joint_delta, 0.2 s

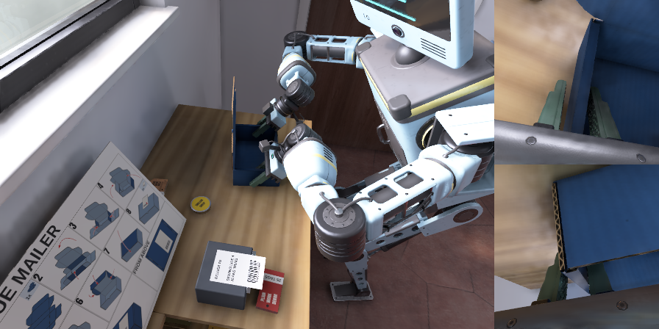R joints 111 38 -94 128 -144 89 -87, 509 -123 41, 64 1 -77, 0 100 1, 21. L joints 111 33 -94 123 36 -88 93, 519 101 28, 62 0 -78, 0 -100 1, 26. Torso joints 311. Base. Camera 569 749 719, -3 -72 -70, -100 0 4

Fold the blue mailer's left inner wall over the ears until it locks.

R500500500501500500500500 L500500499520483481514503 B500500500
